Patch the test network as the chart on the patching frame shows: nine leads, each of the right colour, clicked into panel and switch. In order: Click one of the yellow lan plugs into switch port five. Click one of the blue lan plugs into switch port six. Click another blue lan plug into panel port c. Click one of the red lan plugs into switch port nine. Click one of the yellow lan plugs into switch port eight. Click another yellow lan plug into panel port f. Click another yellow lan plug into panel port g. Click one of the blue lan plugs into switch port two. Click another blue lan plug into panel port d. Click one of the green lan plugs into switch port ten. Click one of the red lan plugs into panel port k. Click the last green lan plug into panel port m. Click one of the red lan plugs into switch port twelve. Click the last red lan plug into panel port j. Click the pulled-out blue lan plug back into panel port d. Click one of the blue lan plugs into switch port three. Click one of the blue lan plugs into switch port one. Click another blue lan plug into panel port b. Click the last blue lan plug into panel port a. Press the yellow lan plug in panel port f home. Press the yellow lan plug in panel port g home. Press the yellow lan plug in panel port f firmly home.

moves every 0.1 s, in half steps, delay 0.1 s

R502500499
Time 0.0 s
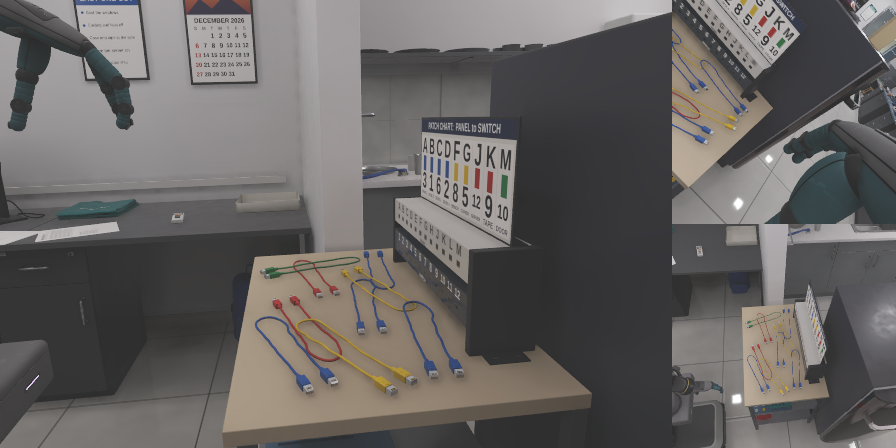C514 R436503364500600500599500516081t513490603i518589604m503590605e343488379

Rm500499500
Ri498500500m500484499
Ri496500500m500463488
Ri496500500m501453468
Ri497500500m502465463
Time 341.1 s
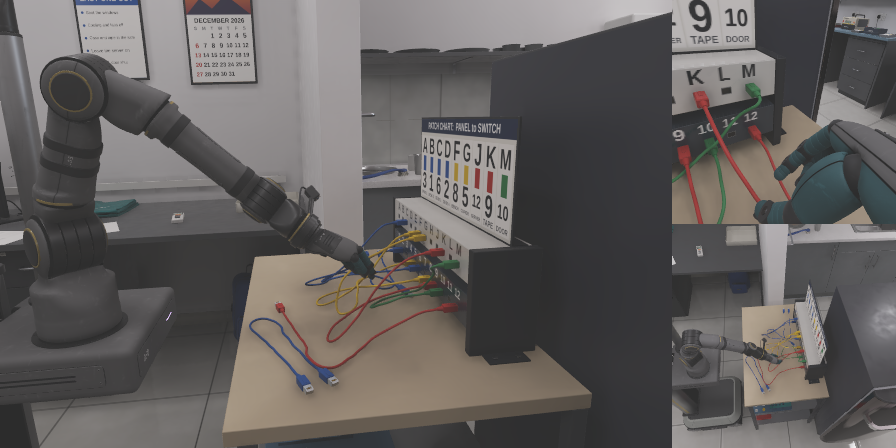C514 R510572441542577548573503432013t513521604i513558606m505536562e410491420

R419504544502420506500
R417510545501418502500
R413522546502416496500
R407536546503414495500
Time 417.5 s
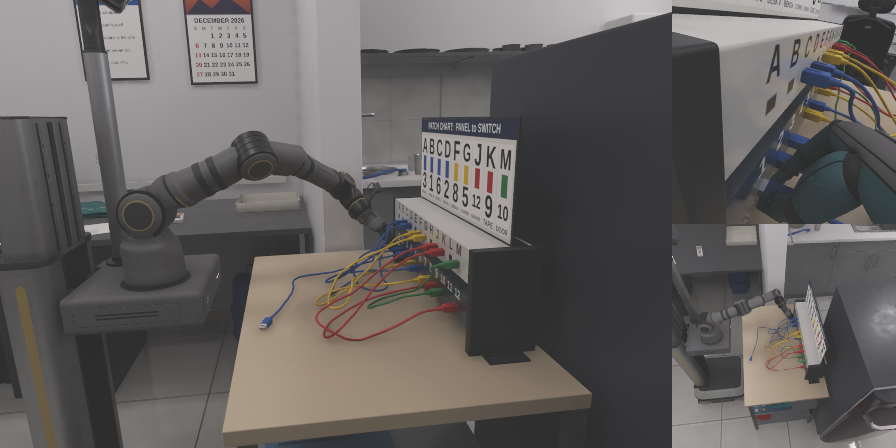C514 R538586531558581507513499401003t514528604i513549605m506538553e456524498

R500502500505510490500t503517494
R501502502506512489500
R505502503508512491500
R508502503508512491500t503518493i503484493
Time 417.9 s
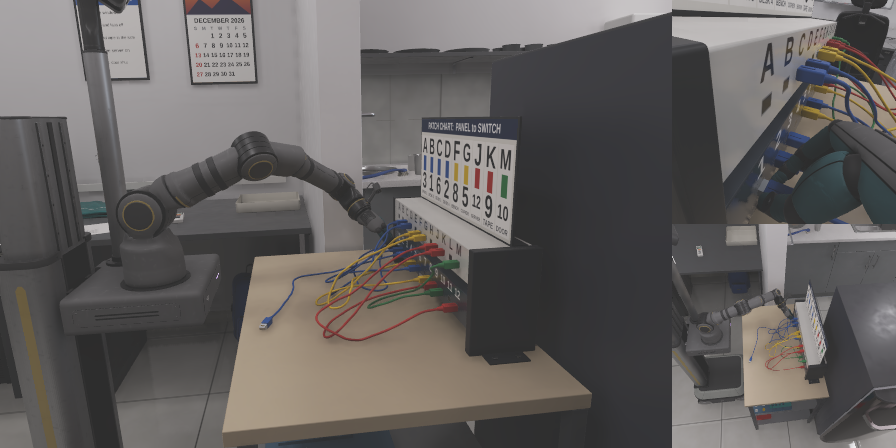C514 R538587531562579506508501400003t514528604i513549605m506538553e456524499

R511502504508510493500t504522491i504480491
R511500504507510496500t505525489i505476488
R514500504506508498500t506528486i506472484
R517502504506508500500t507531483i507469481
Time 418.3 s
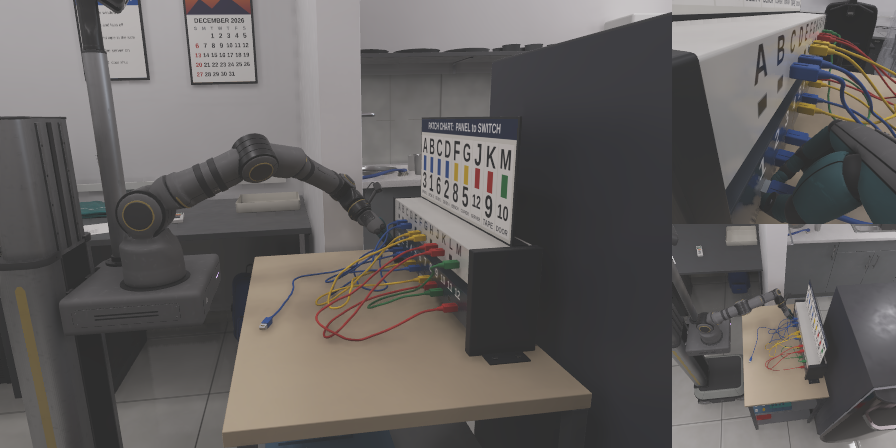C514 R538587531564576505503504400002t512529604i513549605m506538553e457525500

R517502504506506500500t508534480i508466478
R520502504506506500500i508465477
R520502504507506499500
R521504506507506499500t510533481i508466478
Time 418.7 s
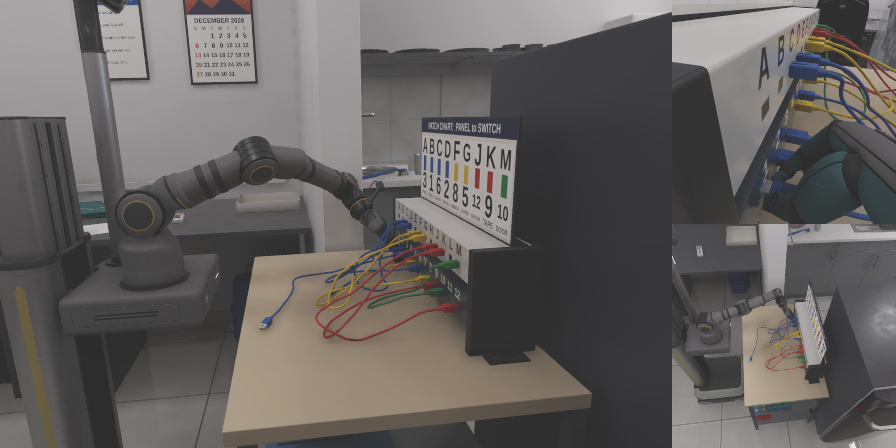C514 R539586531564576504499507400001t510530603i513550605m506538553e457527501

R521504506507506499500t508533481i508465477
R521504506
hold
hold
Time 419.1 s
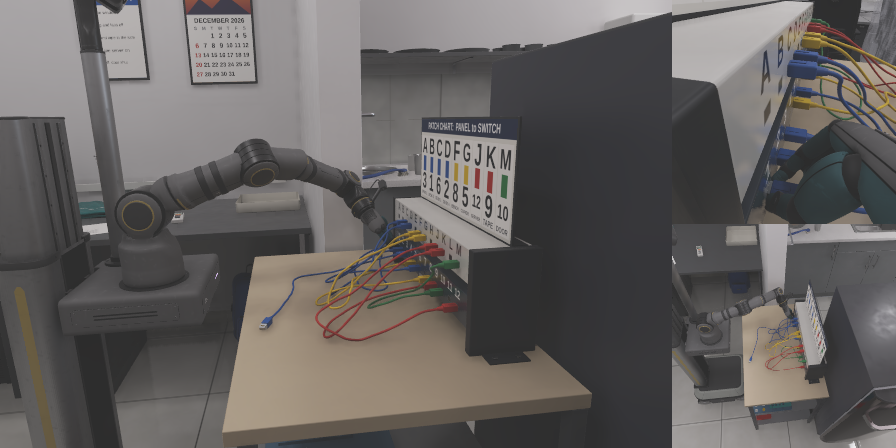C514 R539586532564577504494510401000t509531603i513551605m506538553e457528502

hold
R506502500500500500500
hold
hold
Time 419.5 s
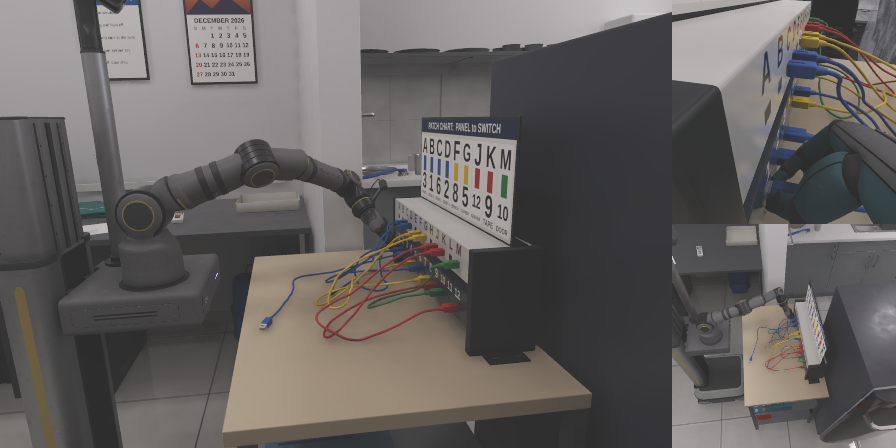C514 R539586532564577503493510401000t509531603i513550605m506538553e457529502

R506502500
hold
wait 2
R507502502500500497500
R507502502503502495500
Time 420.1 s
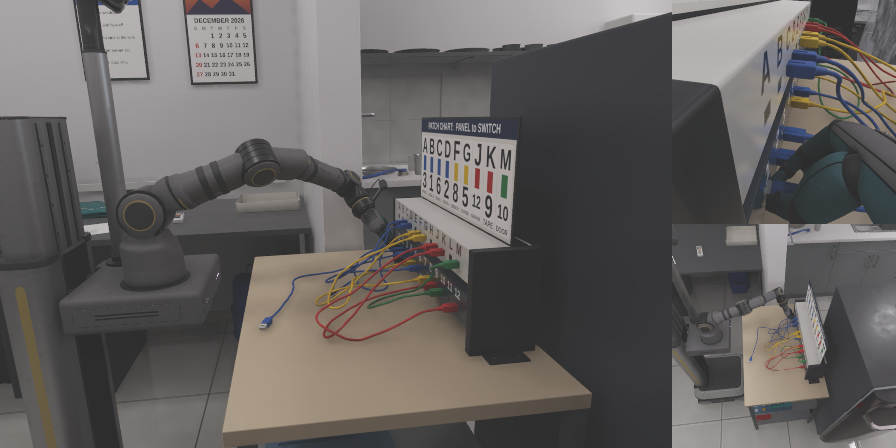C514 R539586532564577503493510401000t509531603i513550605m506538553e457528502

R508502503503502492500
R511502504505504490500
R514502504505504493500
R517502504
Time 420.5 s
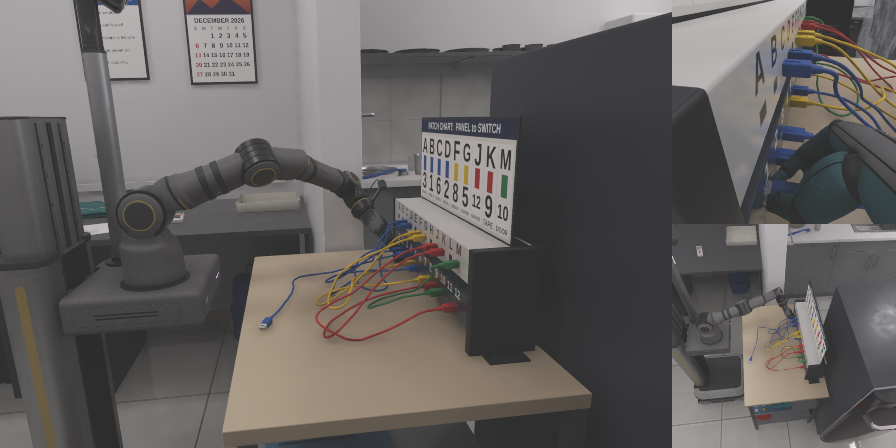C514 R539586532567574503491511401000t508531602i513551605m506538553e457528502

R520502504505502496500
R522502505505502496500
hold
R522504505
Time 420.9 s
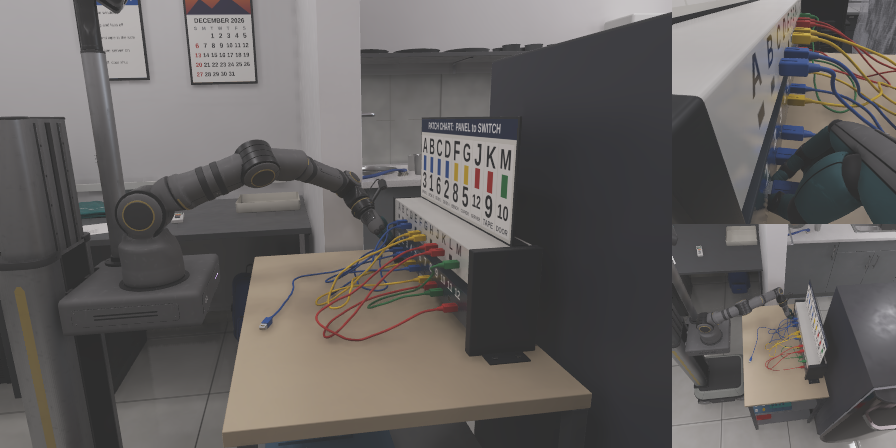C514 R539586532568574502489513402000t507532602i513551605m506538553e457529503

R522504505502498499500
R506502500500500500500
R504504499500498500500
hold
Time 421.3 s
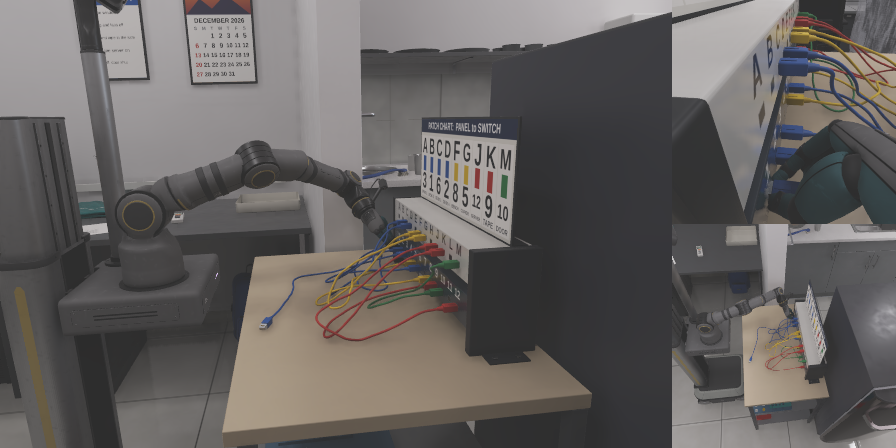C514 R539586532567574502488513402000t507532602i513551605m506538553e457529503

R506502500
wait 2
R506502500500496497500t509530482i507465478
R503502500t504516494i503481493
R500502500t500499500i499500500
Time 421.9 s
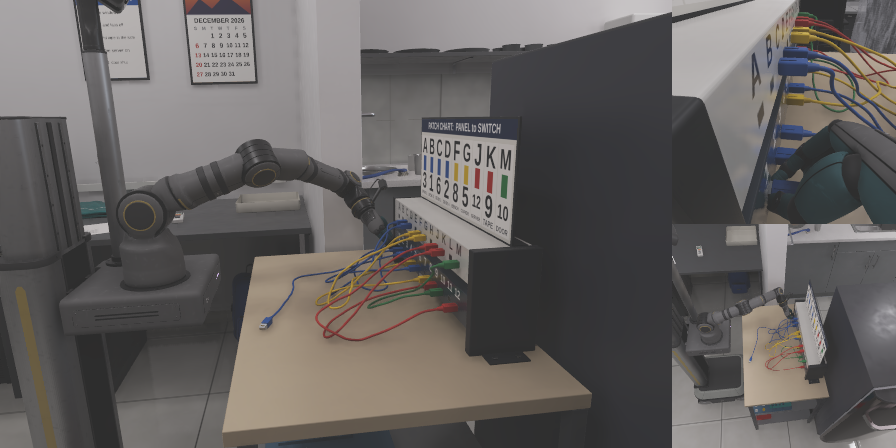C514 R539586532568574502488513402000t508532602i513551605m506538553e457528502

R497504500499496498500i500501500
R497504500497496500500t500499500i500501500
R493504498494488500500t500498500i500501500
R488502495489480499500t500497500i500502500
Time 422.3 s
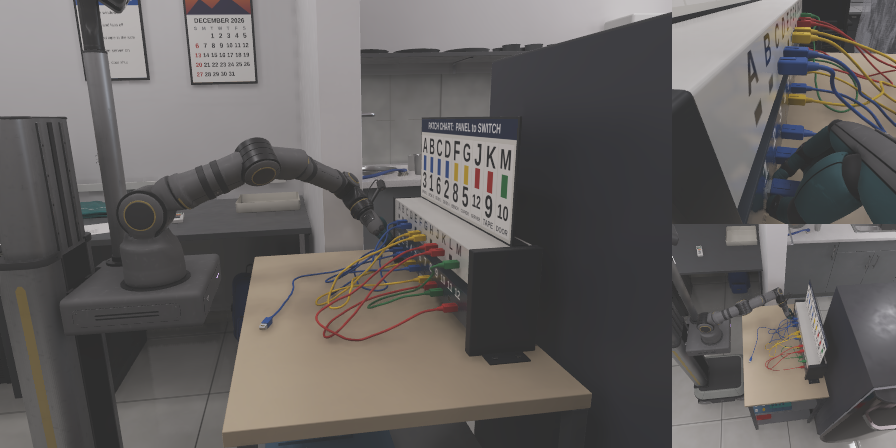C514 R539587532569573503491513401003t507530603i513554606m506538553e457527502

R483500493486474499500t500496500i500503499
R483500493485470497500t500498500
R485500492485472497500t502496501i500501500m500499504
R486502493486476499500t503497501m500500505
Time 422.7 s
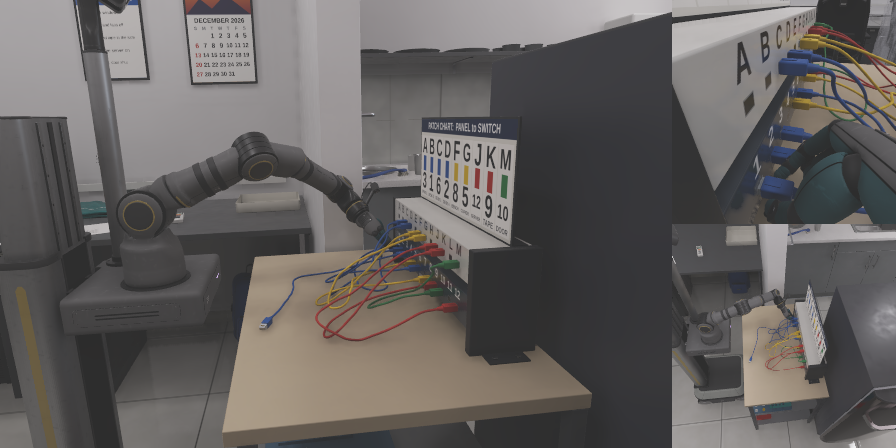C514 R537587531568573507505505400008t507526603i513556605m506538553e456522498

Ri500500501m500499505
R495500497494492500500m500500502
Rm500500501
hold
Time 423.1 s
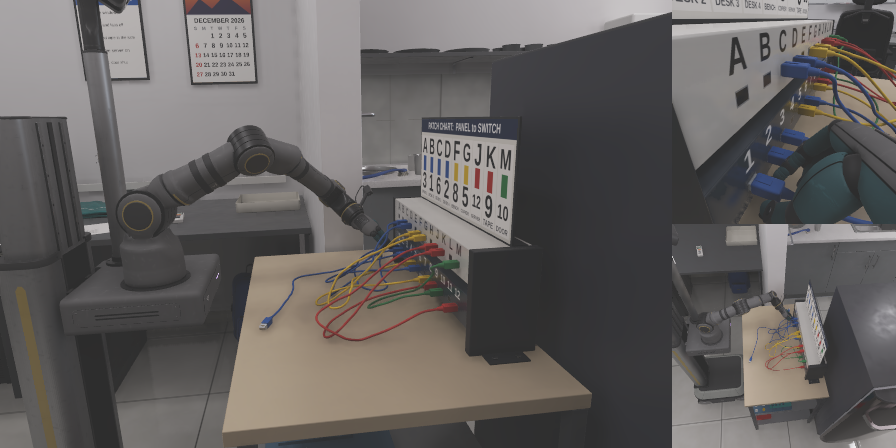C514 R535587531568573509513500401010t510524604i513556606m506537558e455521497

Ri500500499
hold
Rt503501501i500496500m500500504
R502498499t503503501
R502496499i500496500
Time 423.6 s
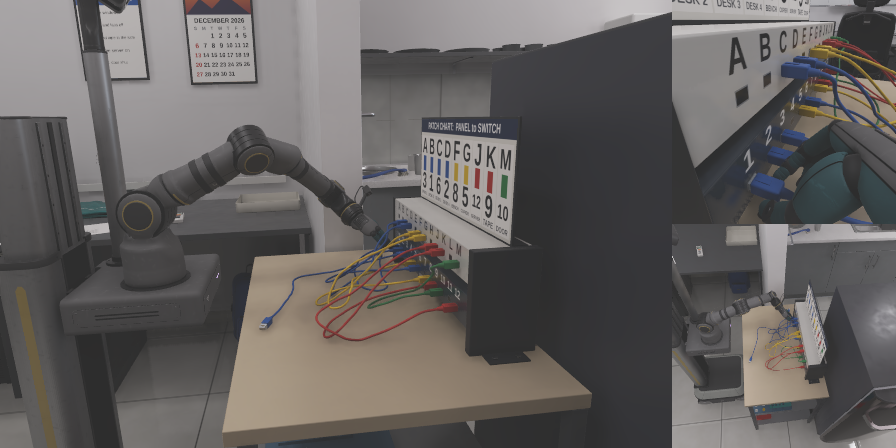C514 R535587531568572509514500401009t511524604i513554605m506537560e455520497

Rt501504500i501494500
Rt500505500i500494500
R503498500507504502500t500503500i500499500
R506498500513508502500t501514495i502485494m500500499
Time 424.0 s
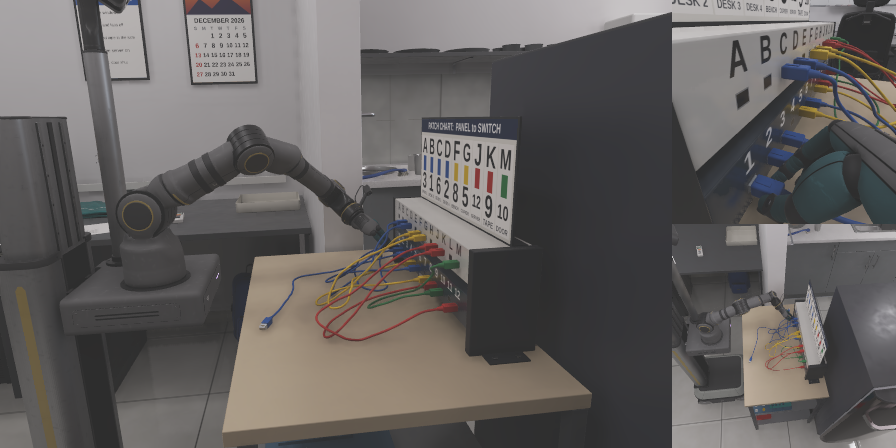C514 R535587531568573509514500401004t513527605i513551606m506537562e455520497

R508500501514510501500t504528486i506471484m500500497
R510500502511508501500t506537478i509463475
R511498504510508502500m500500497
R514498504508508501500m500500497
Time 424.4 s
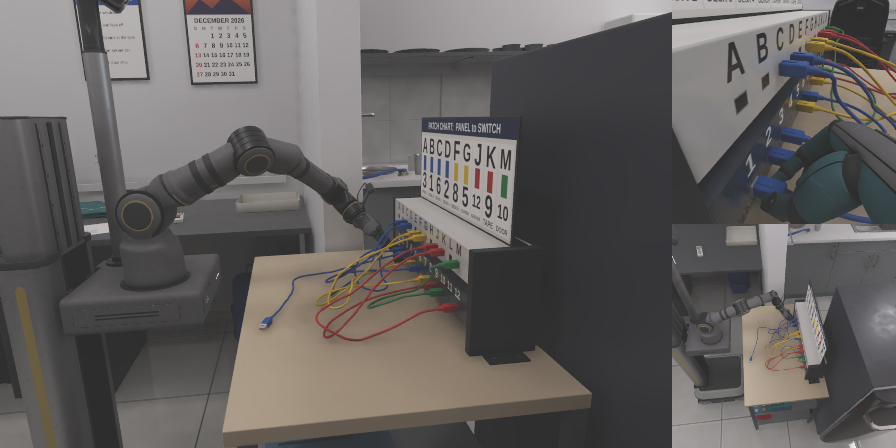C514 R536587531568573510509506401001t511529604i513549605m506537559e455521496

R515500505508508501500
R515502505508508501500m500500497
R515500505508508501500
R518502506508508501500
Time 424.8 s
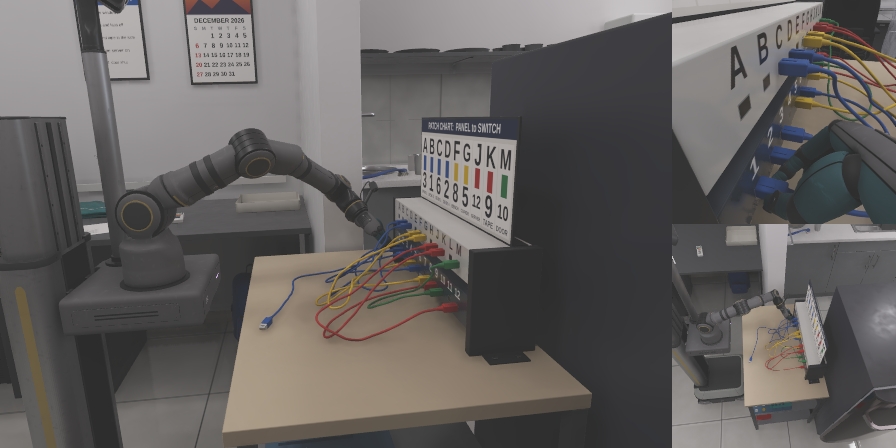C514 R537587531568573510504511401001t510530603i513550605m506537556e456522497

R520502504510508499500t510535479m500500498
R521502506508506501500
R520502504507504499500t510534479i509462475m500500498
hold
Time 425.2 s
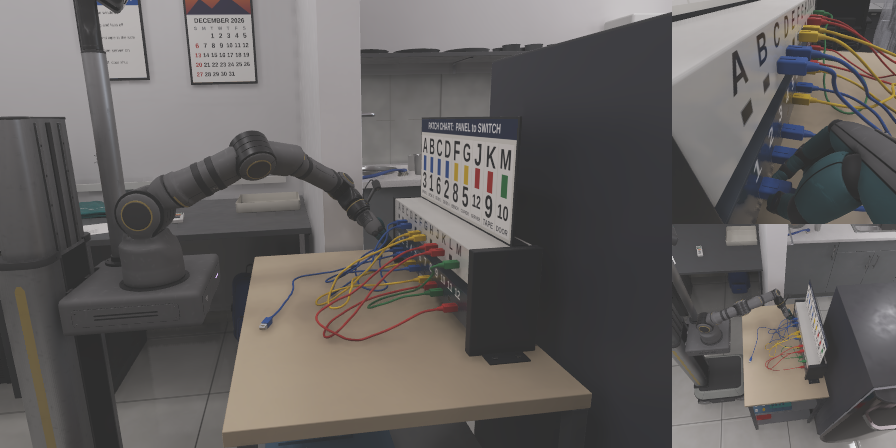C514 R538586532568573510499515401000t506532602i513551606m506537554e456524498

hold
R514504504
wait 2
R507504502t506518493i504478491
R501504502t500499500i500499500
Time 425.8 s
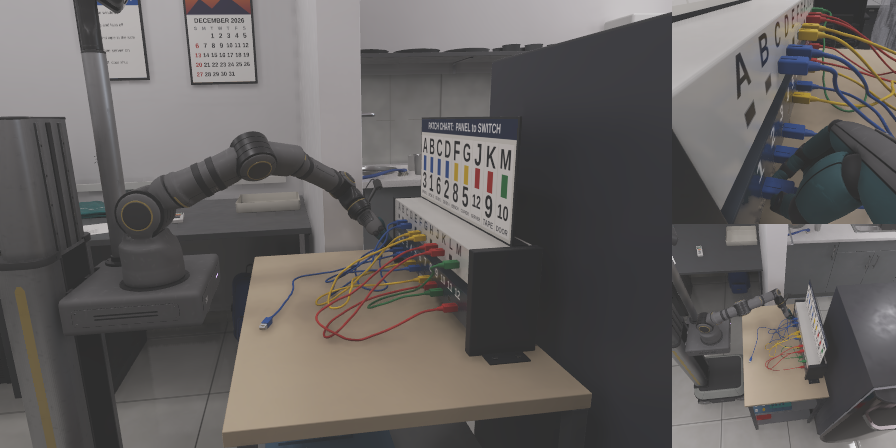C514 R538586532568573510498516401000t505533602i513552606m506537553e456524498

Ri500501500
R503502500t501498500i500501500
R486490499t501498500i500501499
R463472497498494501500t500497500i500501499
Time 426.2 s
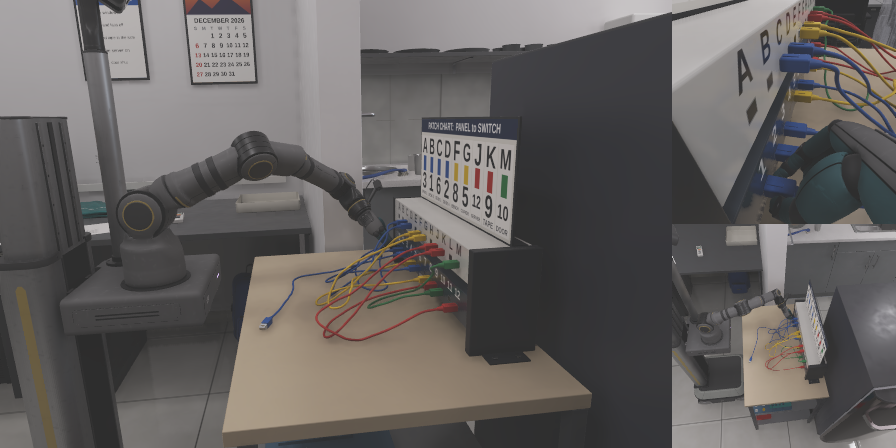C514 R538587532568572511499516401003t505531602i513555606m506537553e456524498

R433458502496478501500t503492501i500504499m500499503
R416456509490456501500t505493502m500500505
R419470519484436500500t505494502m500500505
R435488529480424499500t504497501i500499500m499500505e452438454
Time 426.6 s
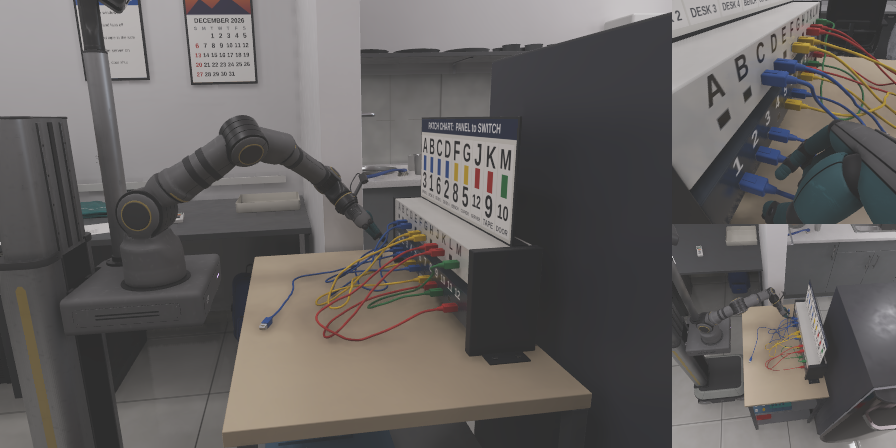C514 R529581533566573518512514402011t509524603i513559605m506536557e452515493

R458504537479416497500m499500505
R474516543482414497500t502499500m500499503
R492528549486414496500m500500502
R509538553492416497500
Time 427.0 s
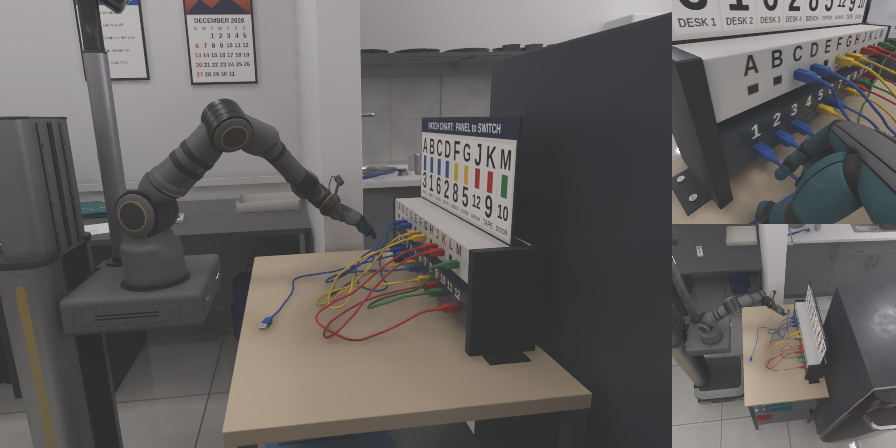C514 R521581540555575538554503416013t512522604i513558605m505536562e445507487

R524550553496424498500
R532556549499436498500
R533554538500456500500
R528546526e534546494
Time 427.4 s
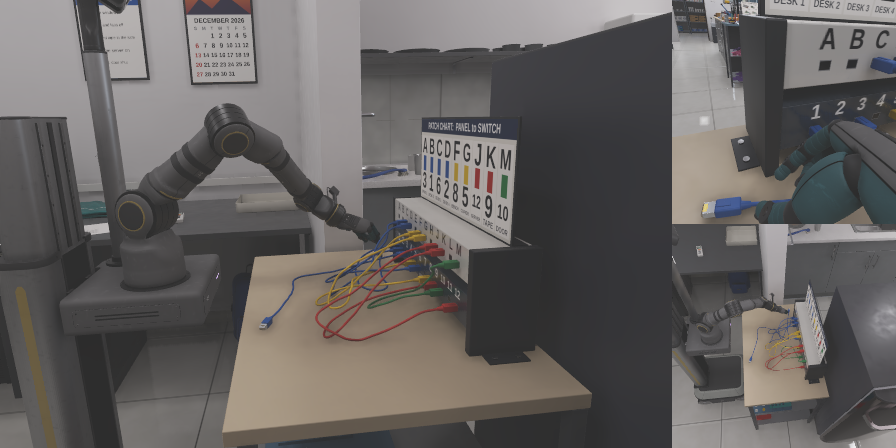C514 R525590550536576555584500446013t512521604i513558605m505536562e449511483

R520532514
hold
R504506502
hold
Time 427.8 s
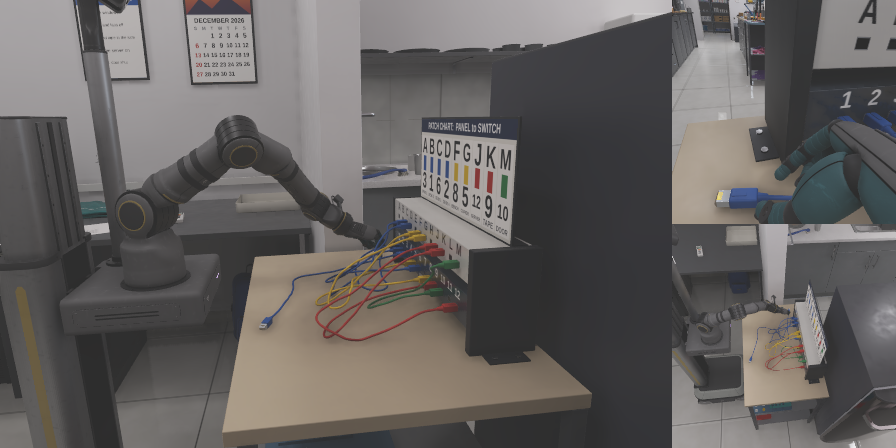C514 R527594552533576556586500449013t512521604i513558605m505536562e452515483

hold
R505500506
R509504513
R517510525
R519516531
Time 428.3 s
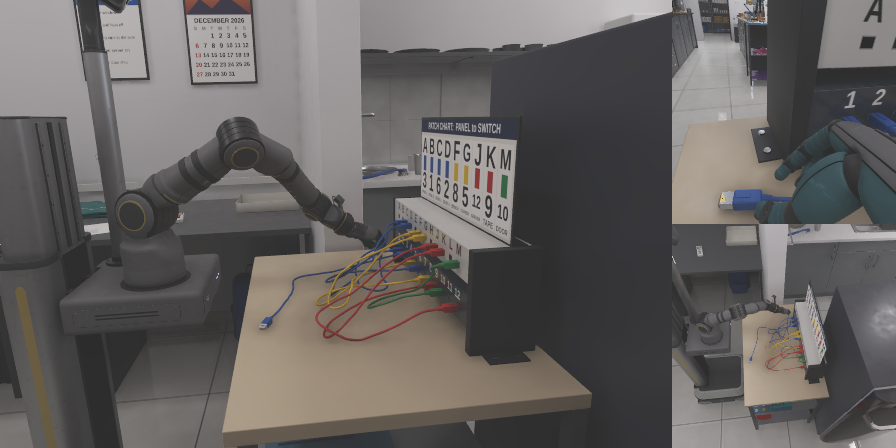C514 R528594553533575557586500449013t512521604i513558605m505536562e452516484

R518520530
R514524522
R509524513
R505520506
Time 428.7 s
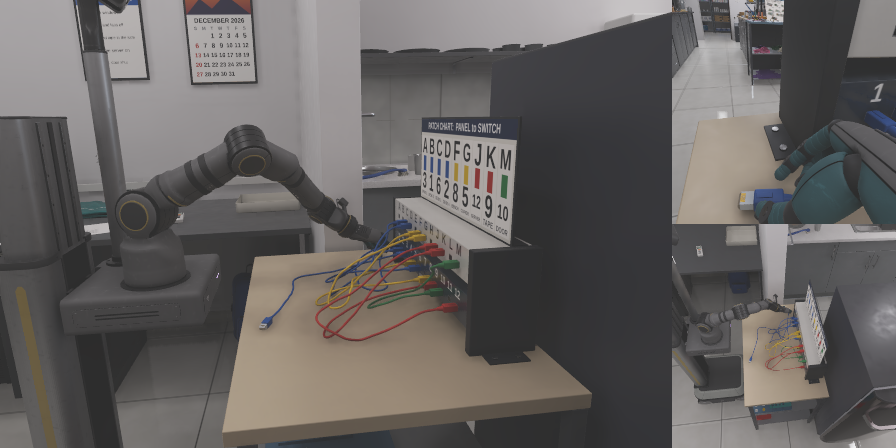C514 R530598557533576557586500449013t512521604i513558605m505536562e455520487

R501512502
hold
hold
hold
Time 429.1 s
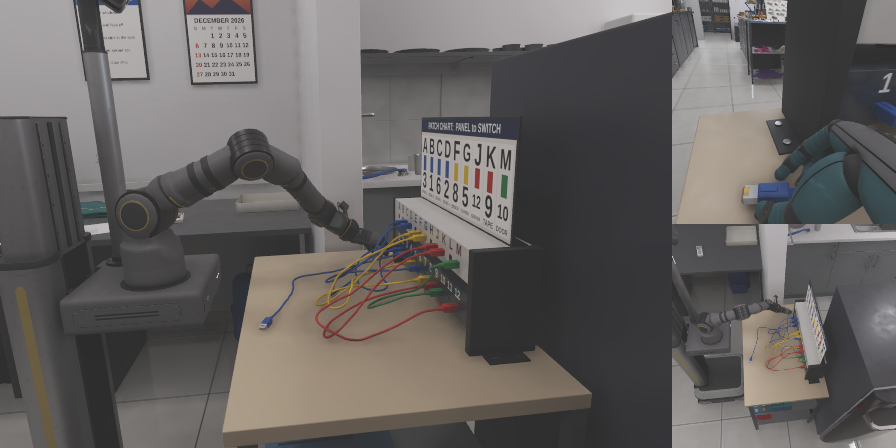C514 R531600558533575557586500449013t512521604i513558605m505536562e456522488

hold
Rt500504500i500495500
hold
R502500499500502500500i500495500
R500502497t500503500i500495500
Rt500503500i500495500
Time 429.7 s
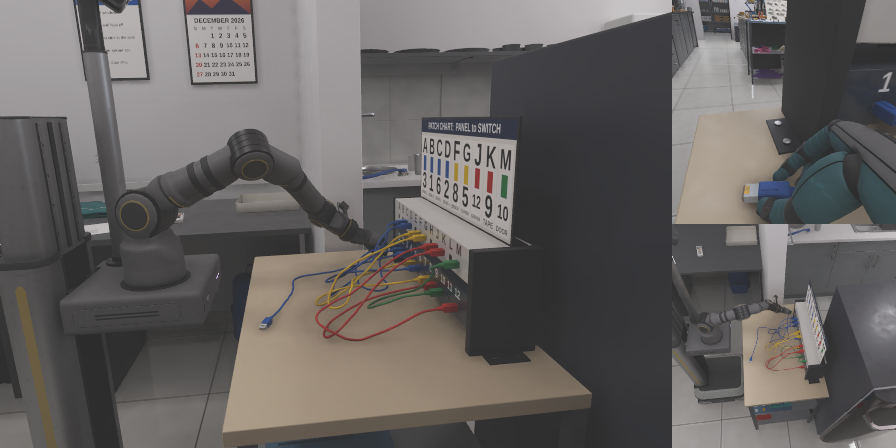C514 R531600558533575557586500449007t513525604i513553605m505536562e456522488

Rt500499500i500499499
R500500500t501503499i501496498
R500500500t500507498i501492497m500500498
Rt500510497i501491497m500500497
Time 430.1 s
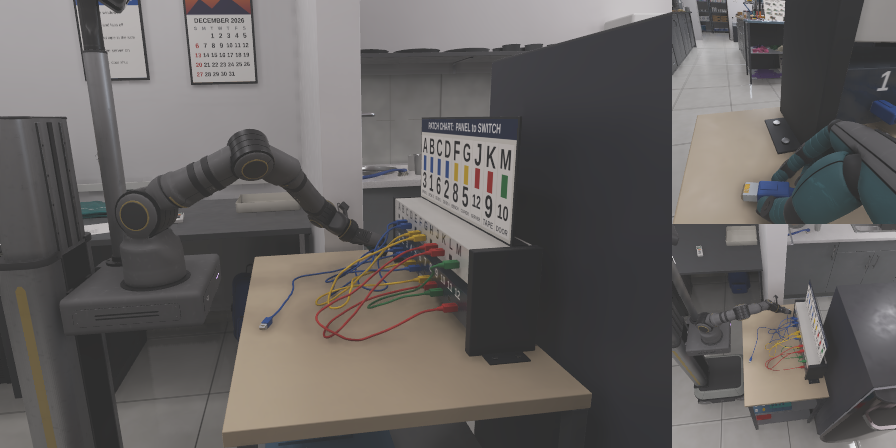C514 R531600558534575556586500448006t513525604i513551605m505536562e456522488

hold
Rm500500497
R493494498t501512496i502489496
R478482495t501513496m500500497
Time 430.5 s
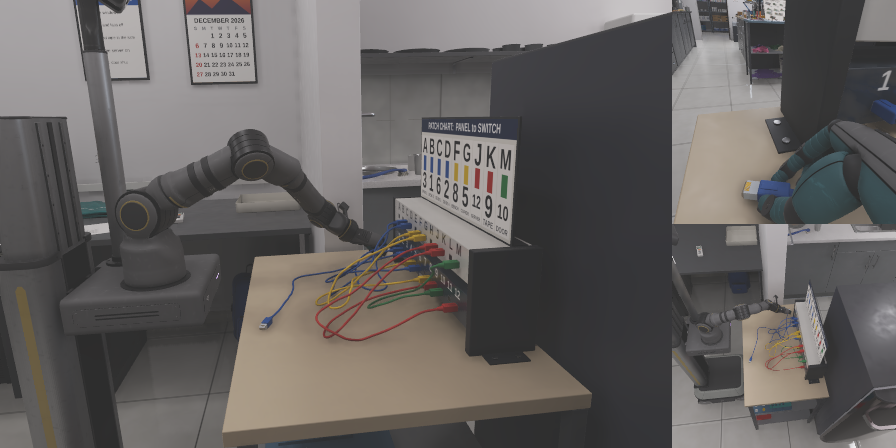C514 R531600558534575556586500448004t513526604i513550604m505537559e456522489

R454464489500504500500i502488496
R424446479500508500500m500500497
R399434471500514500500e445420476
R381430460500520500500e431412478
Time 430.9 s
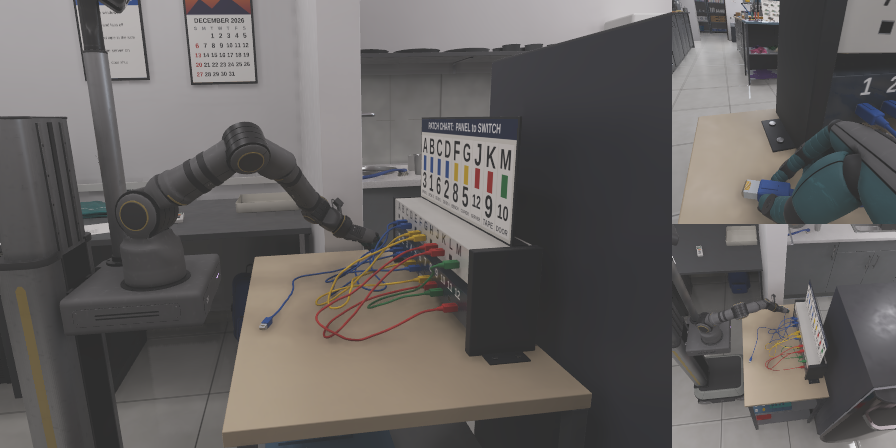C514 R525596557535575556585500447004t513527604i513549605m505537556e453517487

R377428453500528500500m500501498e418410484
R383424440498536501500e404408493
R402422426498546501500
R434418411497556503500
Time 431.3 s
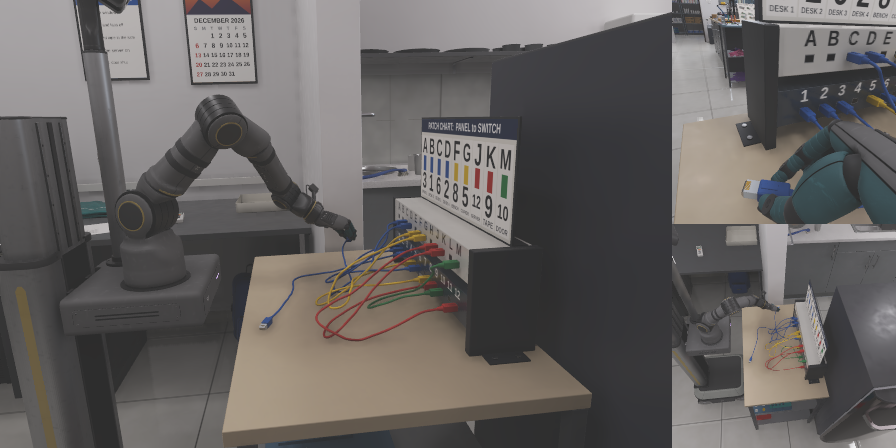C514 R505583549543575550576500434004t513527604i513549605m505538553e437499484

R469416403497566503500
R502414401498572504500
R533418406498572504500
R567428416498568504500
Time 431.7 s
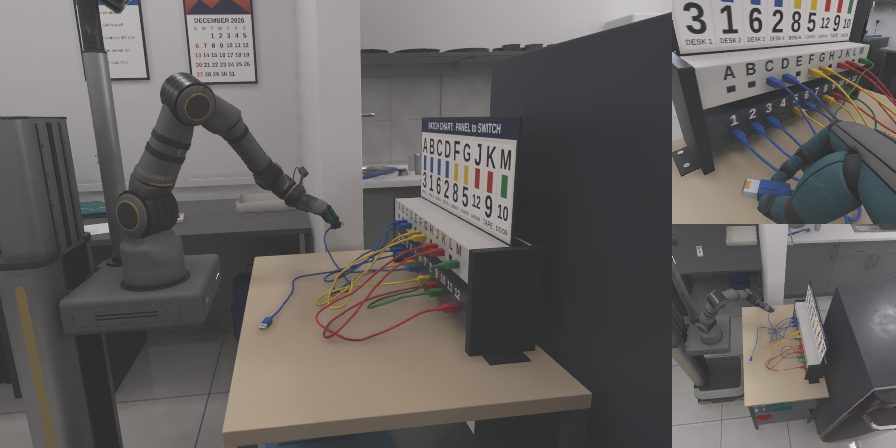C514 R500572535555576535553500415004t513527604i513549605m505538553e426493485

R597444432500558503500
R621466451500546503500e594558498
R626492468498534501500
R616514482498524501500
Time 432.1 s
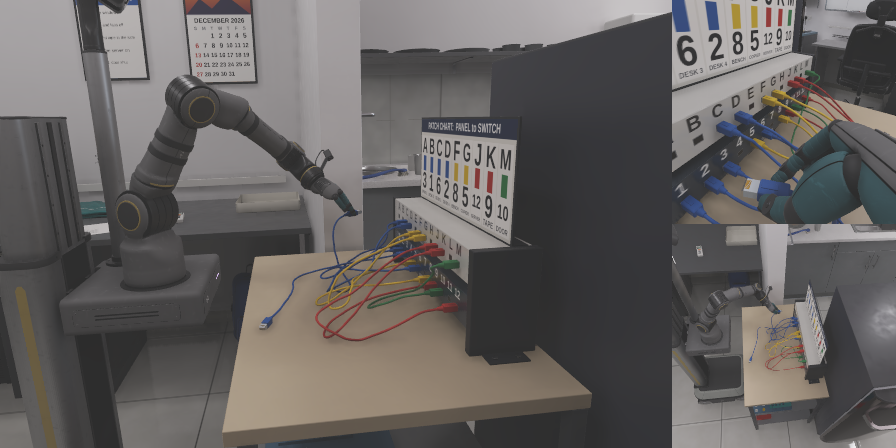C514 R515561523562577514520501402004t513527604i513549605m505538553e436499485

R593528491
R568530497
R545524501
R524514500
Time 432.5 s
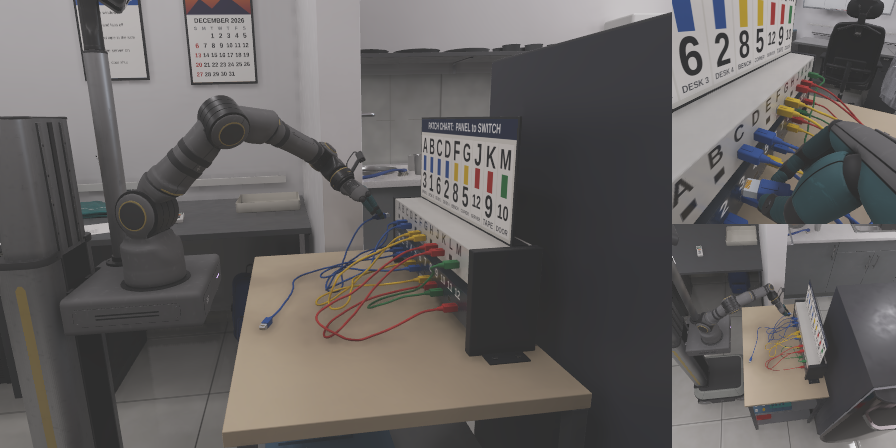C514 R529565521562578508512500401004t513527604i513549605m505538553e445506487

hold
R503502500
hold
hold
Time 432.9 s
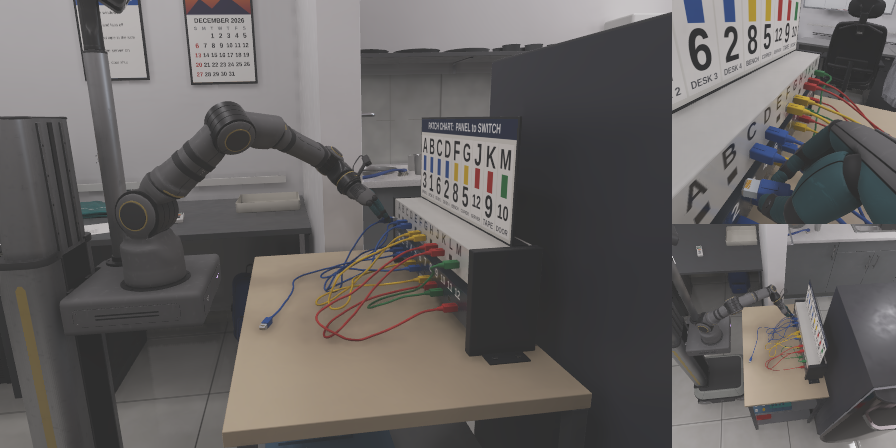C514 R532566521563577508512500401004t513527604i513549605m505538553e447508488

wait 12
R502500499500502500500
R502498499498508501500
R503498500500514503500
R504498502498518504500
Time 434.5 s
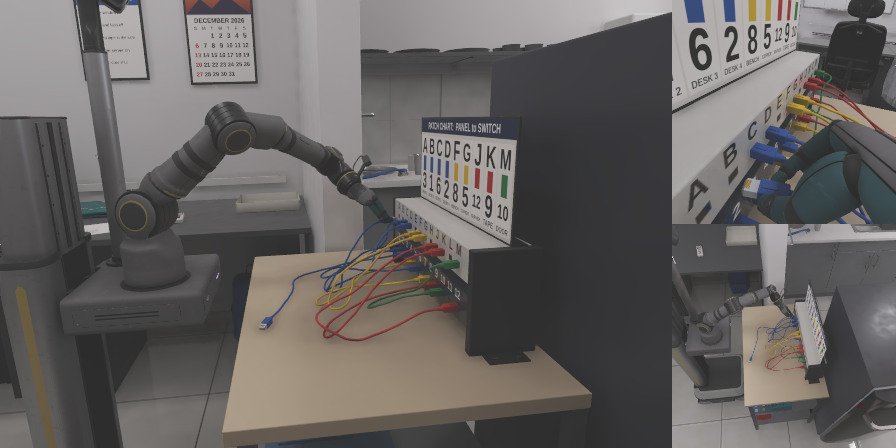C514 R532567521563577507511500401004t513527604i513549605m505538553e447509488

R506498500500520506500
R508500501500522506500
R508498501500522506500
R508500501498522504500
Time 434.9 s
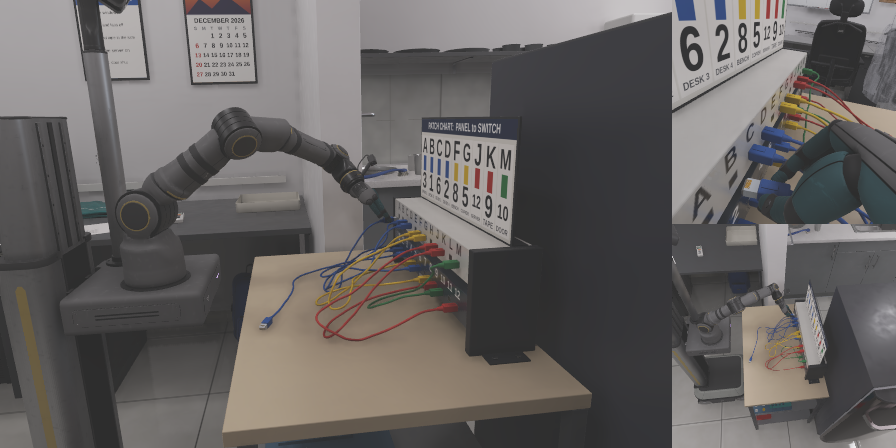C514 R532566521561579501501500400004t513527604i513549605m505538553e449512492

R507498502498520504500
hold
hold
R502498499500504500500
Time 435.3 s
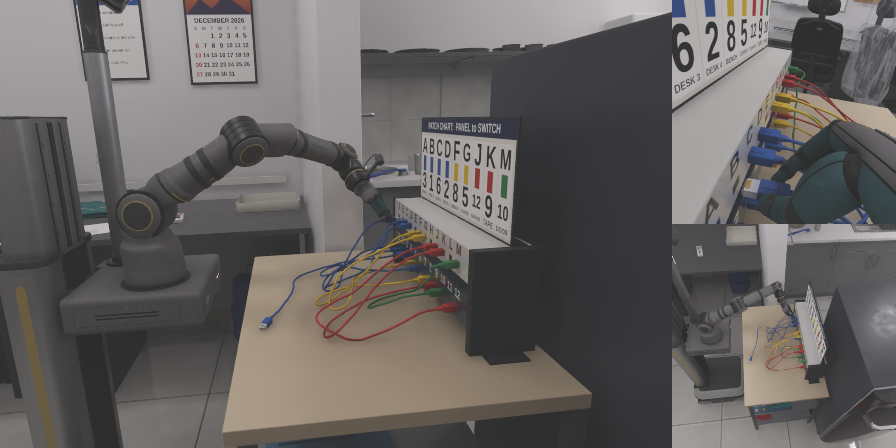C514 R534566522559580493490499401004t513527604i513549605m505538553e452516497

hold
hold
hold
hold
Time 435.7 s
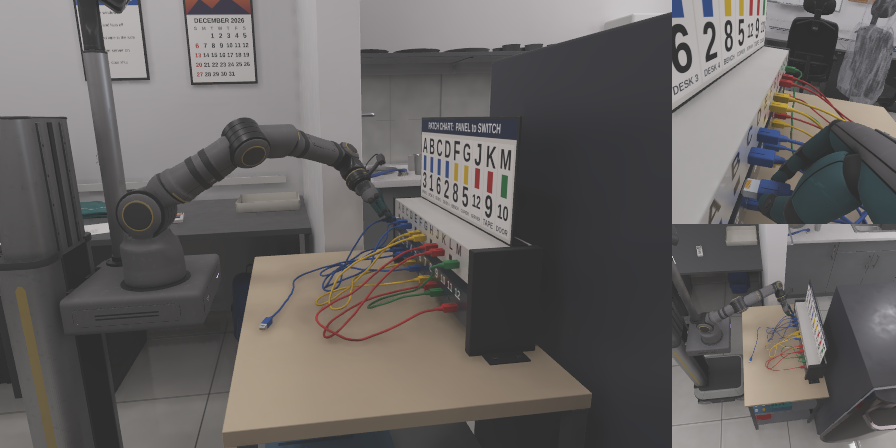C514 R534566521559580492488499401004t513527604i513549605m505538553e452517497

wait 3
R502500499500500503500
R502500499498502504500
R502502499498502507500
R502502499498502507500
R504500499
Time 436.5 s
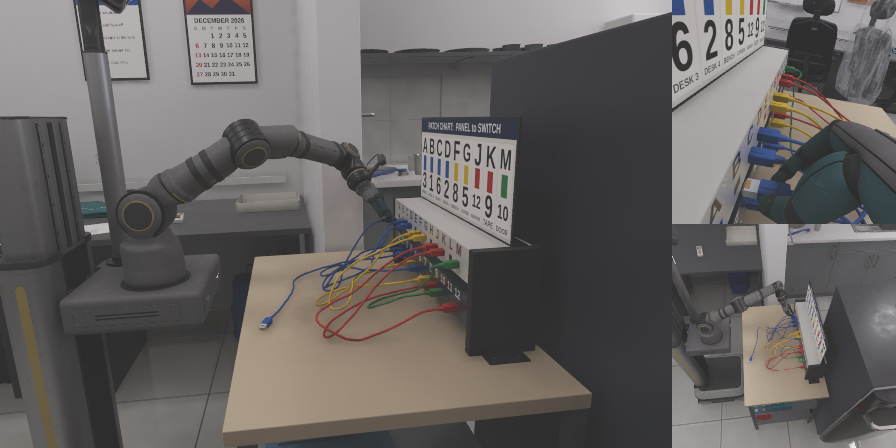C514 R534567522557581491488498401004t513527604i513549605m505538553e453517498

R507500499
R510500499
R513500500
R511498501502504499500
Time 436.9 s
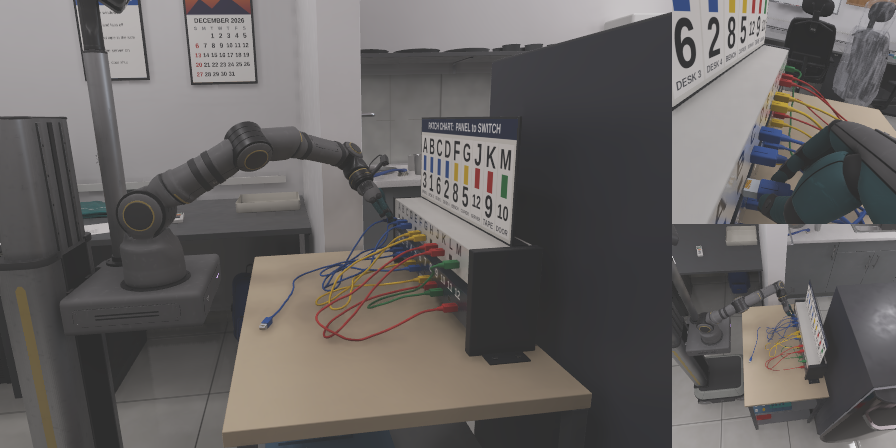C514 R535567522556583491487497401004t513527604i513549605m505538553e453519499

R508498501503506500500
R507500502504508499500
R508500501506508500500
R508500501507508499500
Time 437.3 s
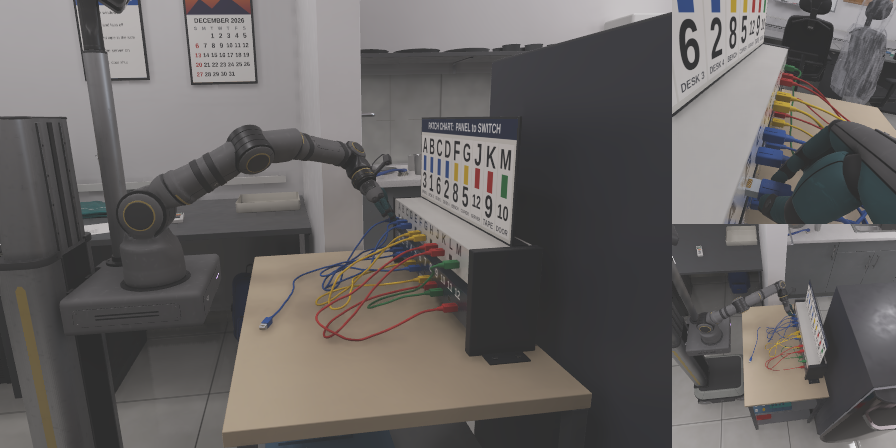C514 R536567522555583490485498401004t513527604i513549605m505538553e454521501

R508500501506508498500
R508500501504506499500
R510500499
R508500501503504500500
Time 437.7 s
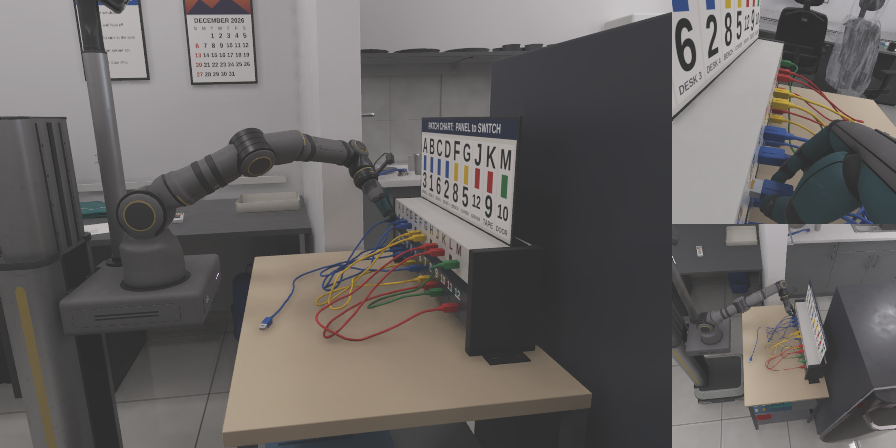C514 R537567522556583490481502402004t511528603i513550605m505538553e455522502

hold
hold
hold
hold
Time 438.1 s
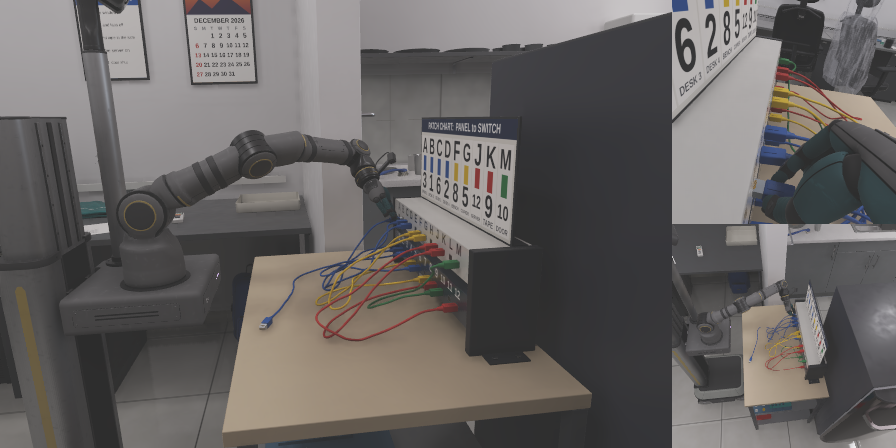C514 R537566522555583490479503402003t510528603i513550605m505538553e455523503

R506502498t506520492i504480491
R506502498502498499500t508531484i507469482
R506502498504498499500t508534481i507466479
R509502498506498498500t509534480i508466478
R511500498507498499500i508466478
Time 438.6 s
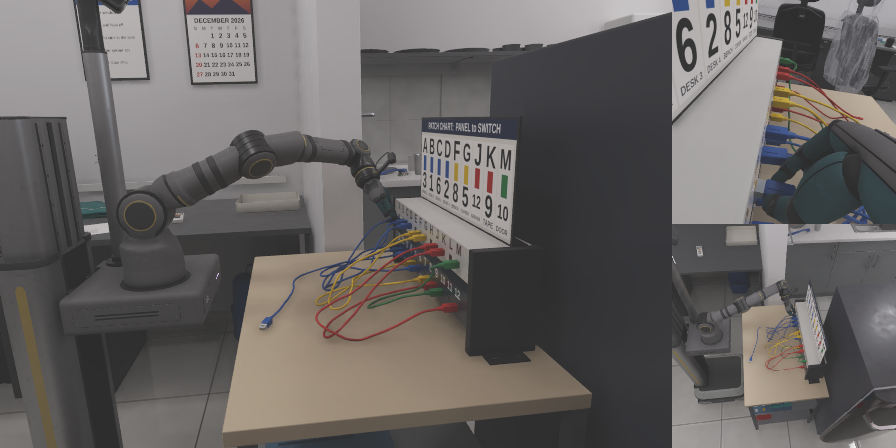C514 R538567522556583491479503402002t510529603i513549605m505538553e455523503

R513500500506500498500
R513500500506502498500
R516502500504504499500
R517502501506506500500
